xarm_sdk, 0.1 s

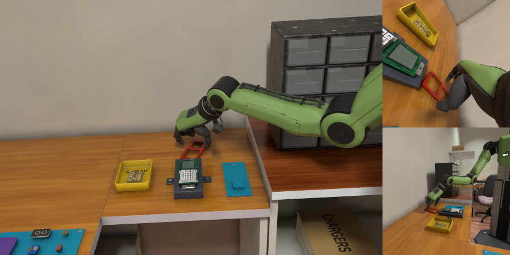R 658 -331 31, 8 -40 -91, 99 15 1, 40, tips 15 9 124, 15 85 125, 7 43 74, -10 40 66. Base. Camera 208 530 560, 42 -79 -44, -89 -44 -6
arm.set_servo_cartesian([658.4, -330.5, 30.5, 179.1, 24.3, 98.4])
arm.set_gripper_position(357)
arm.move_thumb(15.1, 8.7, 124.2)
arm.move_index(15.1, 84.9, 125.5)
arm.move_middle(6.5, 43.1, 74.1)
arm.move_ring(-9.9, 40.2, 65.8)
base.move(0.0, 0.0, 0.0)

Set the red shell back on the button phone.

arm.set_servo_cartesian([658.2, -329.4, 17.0, 179.2, 23.0, 97.5])
arm.set_gripper_position(353)
arm.move_thumb(15.1, 9.4, 124.2)
arm.move_index(15.1, 84.3, 125.5)
arm.move_middle(6.5, 43.2, 73.3)
arm.move_ring(-9.9, 40.3, 65.7)
